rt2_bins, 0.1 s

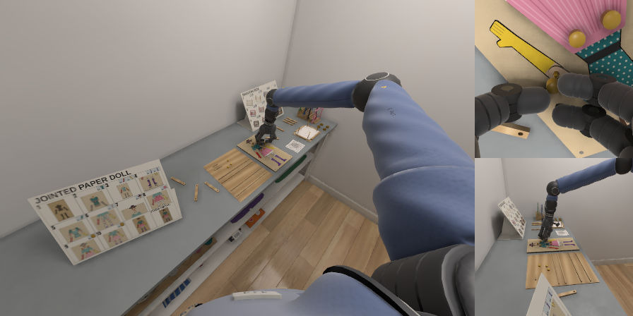R 961 -411 22, 17 -2 -98, 9 100 0, 3, tips 0 -15 159, 15 12 161, -15 10 159. Base. Camera 139 -25 726, 70 -16 -69, -22 -97 0

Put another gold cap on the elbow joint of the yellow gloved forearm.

0 126 128 129 128 128 128 255 128 128 128 128 128 128 128 128 128 128 128 128
